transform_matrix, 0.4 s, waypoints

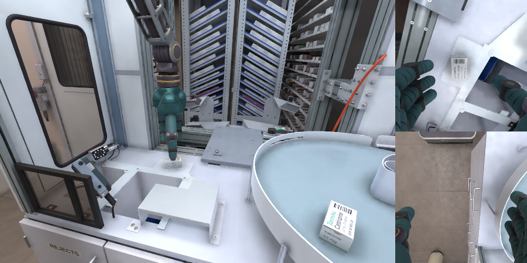R 641 127 299, 0 0 -100, 0 100 0, 202, tips 0 -119 232, 37 116 235, 0 116 235, -37 116 235. L 107 783 117, -1 0 -100, 41 -91 0, 127, tips 0 85 232, 37 -70 235, 0 -70 235, -37 -70 235. Camera 382 153 449, -23 89 -38, 97 25 0
right matrix: -1.000 0.000 -0.002 0.641 0.000 1.000 -0.002 0.127 0.002 -0.002 -1.000 0.299; gripper: 0.202; thumb: 0.000 -0.119 0.232; index: 0.037 0.116 0.235; middle: 0.000 0.116 0.235; ring: -0.037 0.116 0.235
left matrix: 0.911 0.413 -0.005 0.107 0.413 -0.911 -0.003 0.783 -0.006 0.000 -1.000 0.117; gripper: 0.127; thumb: 0.000 0.085 0.232; index: 0.037 -0.070 0.235; middle: 0.000 -0.070 0.235; ring: -0.037 -0.070 0.235

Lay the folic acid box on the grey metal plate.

right matrix: -1.000 0.001 -0.001 0.641 0.001 1.000 -0.001 0.127 0.001 -0.001 -1.000 0.299
left matrix: 0.910 0.414 -0.003 0.107 0.414 -0.910 -0.004 0.780 -0.004 0.002 -1.000 0.092; gripper: 0.094; thumb: 0.000 0.068 0.232; index: 0.037 -0.051 0.235; middle: 0.000 -0.051 0.235; ring: -0.037 -0.051 0.235
